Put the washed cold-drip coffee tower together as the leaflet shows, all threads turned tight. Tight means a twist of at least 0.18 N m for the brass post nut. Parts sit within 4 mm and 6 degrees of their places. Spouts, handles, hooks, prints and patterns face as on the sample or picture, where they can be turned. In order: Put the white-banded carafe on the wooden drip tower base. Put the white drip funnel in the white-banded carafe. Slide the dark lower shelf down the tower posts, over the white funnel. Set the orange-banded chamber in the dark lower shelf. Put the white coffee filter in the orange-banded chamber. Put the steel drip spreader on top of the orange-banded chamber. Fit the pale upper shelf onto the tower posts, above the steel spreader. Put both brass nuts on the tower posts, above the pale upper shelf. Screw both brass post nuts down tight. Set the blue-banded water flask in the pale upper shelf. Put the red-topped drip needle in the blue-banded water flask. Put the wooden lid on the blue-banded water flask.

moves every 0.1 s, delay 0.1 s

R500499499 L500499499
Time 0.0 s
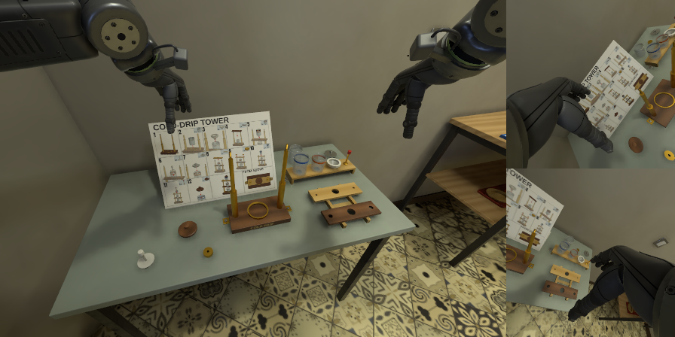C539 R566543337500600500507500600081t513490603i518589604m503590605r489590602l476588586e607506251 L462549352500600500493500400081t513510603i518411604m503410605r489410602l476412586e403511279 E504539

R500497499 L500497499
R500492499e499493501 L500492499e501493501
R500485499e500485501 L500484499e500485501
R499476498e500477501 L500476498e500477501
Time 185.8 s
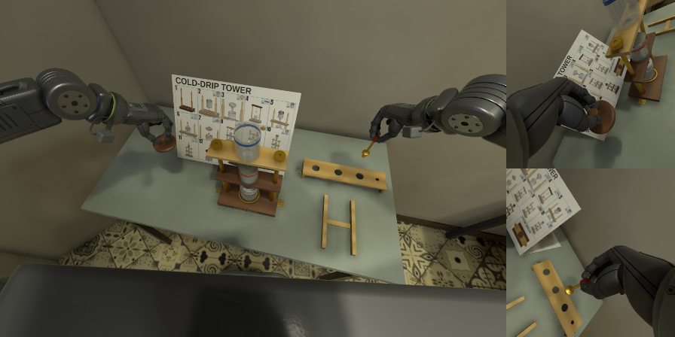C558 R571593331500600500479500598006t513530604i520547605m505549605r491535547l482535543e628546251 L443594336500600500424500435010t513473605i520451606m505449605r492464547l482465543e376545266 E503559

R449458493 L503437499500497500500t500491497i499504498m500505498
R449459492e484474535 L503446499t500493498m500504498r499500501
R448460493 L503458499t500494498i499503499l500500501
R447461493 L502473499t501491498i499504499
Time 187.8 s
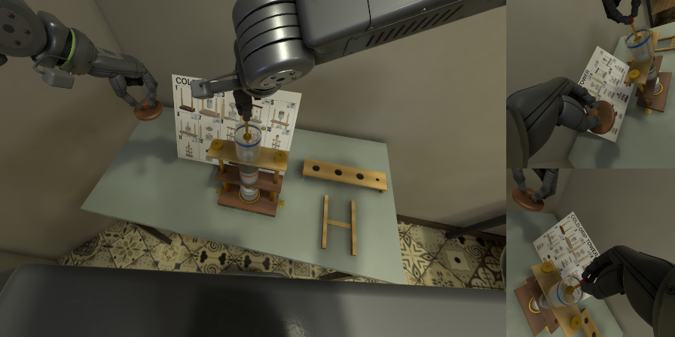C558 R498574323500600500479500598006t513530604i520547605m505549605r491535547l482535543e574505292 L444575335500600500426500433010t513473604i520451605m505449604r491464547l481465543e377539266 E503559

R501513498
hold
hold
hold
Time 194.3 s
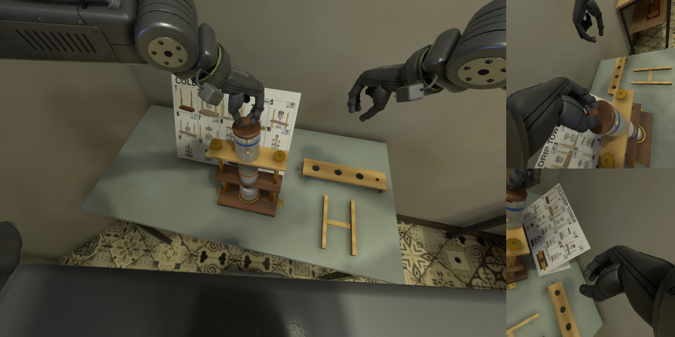C558 R555575327500600500464500593014t513526604i520553605m505552605r491534555l482533550e622528258 L498576323499600493417496444010t513473604i520451605m505449604r491464547l481465543e405523298 E503559

L499504498
hold
hold
hold
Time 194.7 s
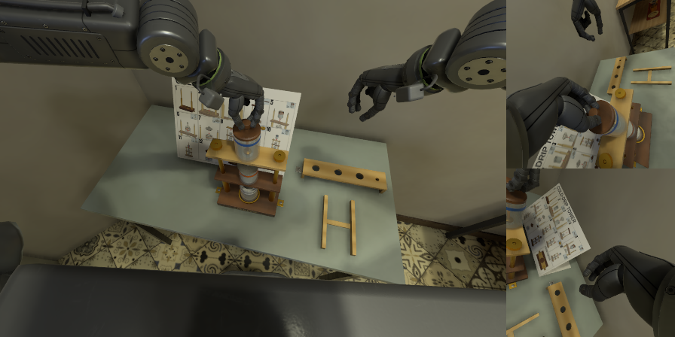C558 R555575327500600500464500593014t513526604i520553605m505552605r491534555l482533550e623528258 L498577323500600493417496444010t513473604i520451605m505449604r491464547l481465543e405524298 E503559

Lt500493498i499503499m500503499
Lt500499500i500499500m500500501
Lt500501500m500499500
Lt500502500i500498500m500498500
Lt500502500i500498500m500498500
L499499499t500502500i500497500m500497500
L499494499t500508500i500490500m500491500r500501503l501501503
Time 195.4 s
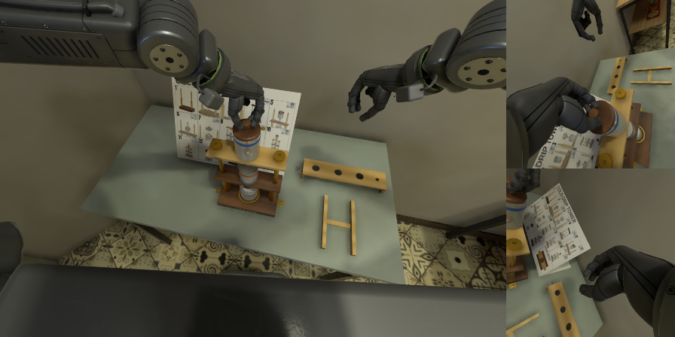C558 R555575327500600500464500593014t513526604i520553605m505552605r491534555l482533550e623528258 L498577323500600493417496444016t512476605i520449605m505447605r491464547l481465543e405524298 E503559

L498486499t500513500i500485500m500486500
L493476499500499500500t500517500i500482500m500482501r500502506l501502505
L485468499501497500500t500515500i500484500m500484501l500500503
L468467501502495500500m500491500r500500503l500500503
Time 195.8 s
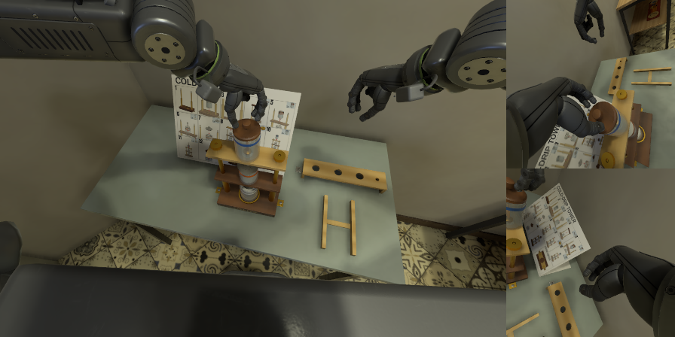C558 R555575327500600500464500593014t513526604i520553605m505552605r491534555l482533550e622528258 L497572323500600493417496444046t512489605i520432606m505431606r491466551l482467547e403522296 E503559

L452471502502493500500r500500502l500500501e466500468
L440479503503491500500l500500501e459508461
L435486504503490500500r500500502e459515458
L435493504503491501500l501500501e462520458
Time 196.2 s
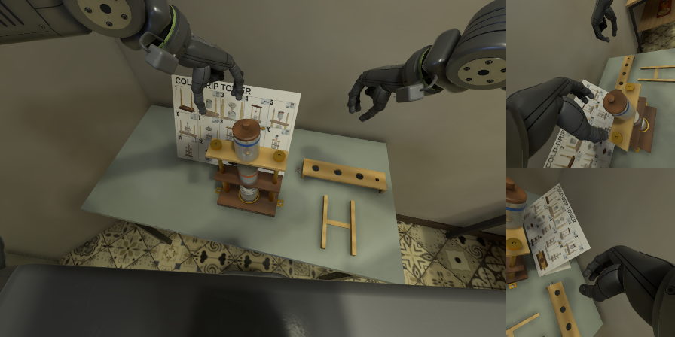C558 R555575327500600500464500593014t513526604i520553605m505552605r491534555l482533550e623528258 L481563325501600497423498437059t512497605i520425606m505425605r491466554l481467549e390524283 E503558

L439498504503492501500
L450501503502494501500
L464502502501496501500
L479501501l500501501
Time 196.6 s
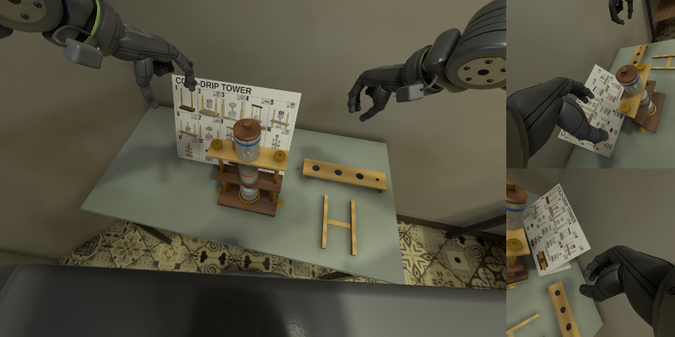C558 R555575327500600500464500593014t513526604i520553605m505552605r491534555l482533550e623528258 L461562327501600500429501430060t512497605i520425606m505425605r491466555l482467549e381531271 E503559

hold
hold
hold
L500500499
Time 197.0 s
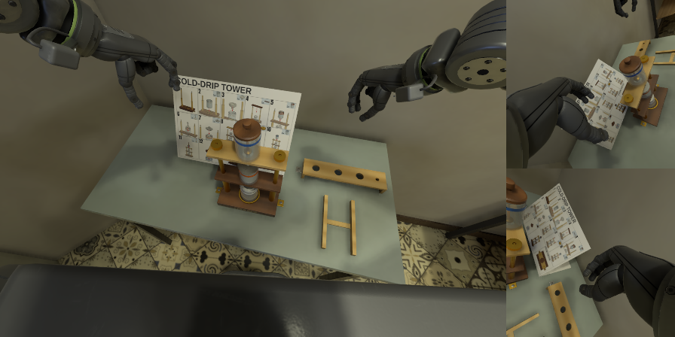C558 R555575327500600500464500593014t513526604i520553605m505552605r491534555l482533550e623528258 L457562327500600500429500429059t512497605i520425606m505425605r491466555l482468550e380532270 E503559

hold
hold
hold
hold
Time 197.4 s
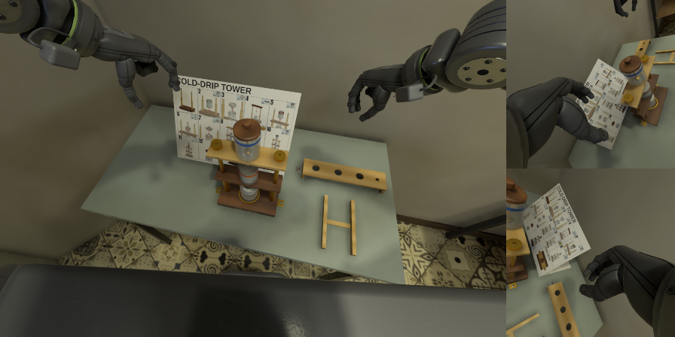C558 R555575327500600500464500593014t513526604i520553605m505552605r491534555l482533550e623528258 L457562327500600500429500429059t512497605i520425606m505425605r491466555l482468550e380532270 E503559

hold
hold
hold
hold
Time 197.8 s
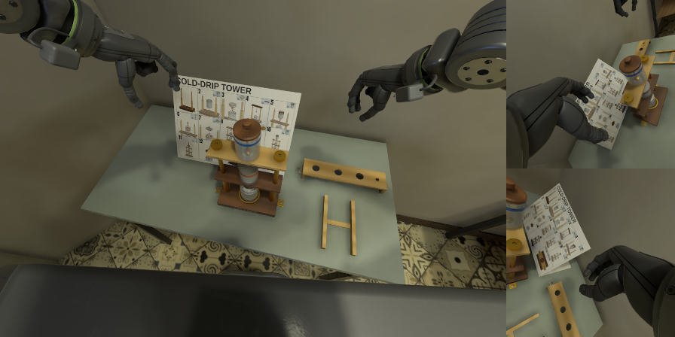C558 R555575327500600500464500593014t513526604i520553605m505552605r491534555l482533550e623528258 L457562327500600500429500429059t512497605i520425606m505425605r491466555l482468550e380532270 E503559

done
